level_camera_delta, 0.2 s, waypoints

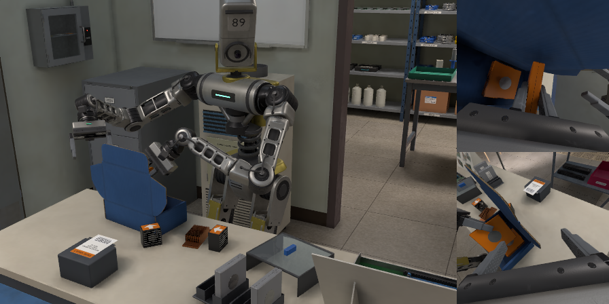R -476 560 1631, 23 68 -69, -94 -3 -34, 110. L -307 630 1585, -76 65 -5, -60 -67 43, 21. Base. Camera 791, 0 32 95, 100 1 0

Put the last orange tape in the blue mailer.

R500499500500500500500 L496532495499501499492 B500500500
